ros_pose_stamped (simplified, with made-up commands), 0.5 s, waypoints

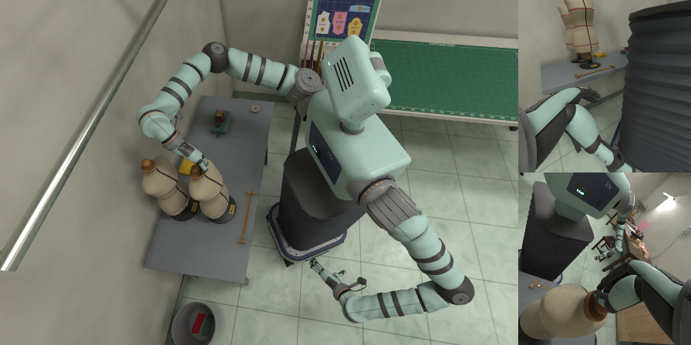R 477 -124 428, 0 0 -100, -58 81 0, 4, tips 17 35 100, 18 49 103, 3 55 104. L 143 296 74, -46 -49 -75, -73 68 0, 81, tips 12 24 95, 18 -102 96, 3 -102 98. Base. Camera 424 321 1134, -15 -44 -89, -93 37 -2
right_pose: {position: {x: 0.4769, y: -0.1236, z: 0.4283}, orientation: {x: 0.306, y: -0.952, z: -0.001, w: 0.001}}
right_gripper: {position: 0.0040}
right_thumb: {thumb_x: 0.0166, thumb_y: 0.0353, thumb_z: 0.1004}
right_index: {index_x: 0.0175, index_y: 0.0488, index_z: 0.1029}
right_middle: {middle_x: 0.0029, middle_y: 0.0549, middle_z: 0.1038}
left_pose: {position: {x: 0.1430, y: 0.2957, z: 0.0743}, orientation: {x: 0.372, y: -0.857, z: 0.141, w: 0.328}}
left_gripper: {position: 0.0806}
left_thumb: {thumb_x: 0.0124, thumb_y: 0.0240, thumb_z: 0.0953}
left_index: {index_x: 0.0181, index_y: -0.1020, index_z: 0.0963}
left_middle: {middle_x: 0.0035, middle_y: -0.1024, middle_z: 0.0976}
base: {forward: 0.0000, left: 0.0000, turn_left: 0.000}

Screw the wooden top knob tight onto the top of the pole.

right_pose: {position: {x: 0.4778, y: -0.1244, z: 0.4284}, orientation: {x: 0.506, y: -0.863, z: -0.002, w: 0.001}}
right_gripper: {position: 0.0380}
right_thumb: {thumb_x: 0.0082, thumb_y: 0.0125, thumb_z: 0.1037}
right_index: {index_x: 0.0188, index_y: 0.0626, index_z: 0.1054}
right_middle: {middle_x: 0.0029, middle_y: 0.0667, middle_z: 0.1052}
left_pose: {position: {x: 0.1431, y: 0.2955, z: 0.0739}, orientation: {x: 0.372, y: -0.857, z: 0.141, w: 0.328}}
left_thumb: {thumb_x: 0.0118, thumb_y: 0.0243, thumb_z: 0.0956}
left_index: {index_x: 0.0179, index_y: -0.1017, index_z: 0.0955}
left_middle: {middle_x: 0.0035, middle_y: -0.1026, middle_z: 0.0978}
base: {forward: -0.0001, left: 0.0000, turn_left: 0.001}
